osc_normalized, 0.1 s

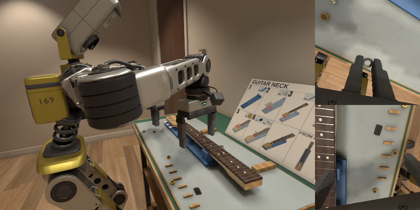R 338 -389 163, -1 0 -100, -98 -19 1, 110. L 342 -54 103, 0 0 -100, 13 -99 0, 15. Base. Camera 39 -797 402, 38 89 -26, 91 -41 -8

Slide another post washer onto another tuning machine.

[0.000, 0.000, 0.000, 0.000, 0.000, 0.000, -1.00, 0.140, 0.050, 0.010, 0.000, 0.000, 0.000, 1.00, 0.000, 0.000, 0.000]
